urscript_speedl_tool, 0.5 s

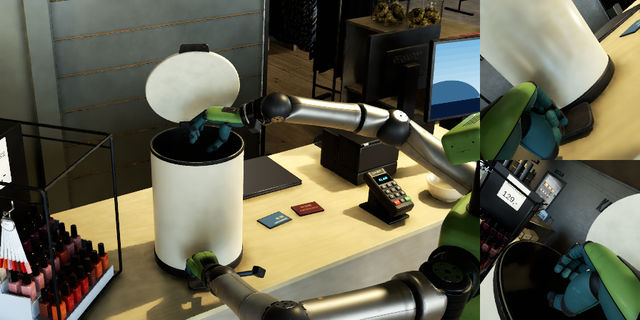R -88 706 1589, -48 86 14, -84 -50 22, 32, tips 15 23 124, 21 71 125, 4 70 125, -12 71 121, -27 72 110. L -76 1036 1459, -17 88 45, 30 48 -82, 0, tips 21 -44 80, 17 -48 125, 6 -44 74, -10 -41 67, -22 -38 59. Camera 1063, 1 43 90, 100 -1 0

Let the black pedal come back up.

speedl(in_tool([-0.003, -0.038, -0.163, 0.00, 0.00, 0.00]), a=5) # right
rq_move(52) # right
set_thumb([0.000, -0.047, 0.001]) # right
set_index([0.000, 0.048, 0.000]) # right
set_middle([0.000, 0.047, 0.001]) # right
set_ring([0.000, 0.049, 0.000]) # right
set_little([0.002, 0.042, -0.003]) # right
speedl(in_tool([0.000, 0.000, 0.000, 0.00, 0.00, 0.00]), a=5) # left
rq_move(255) # left
set_thumb([0.000, 0.000, 0.000]) # left
set_index([0.000, 0.000, 0.000]) # left
set_middle([0.000, 0.000, 0.000]) # left
set_ring([0.000, 0.000, 0.000]) # left
set_little([0.000, 0.000, 0.000]) # left
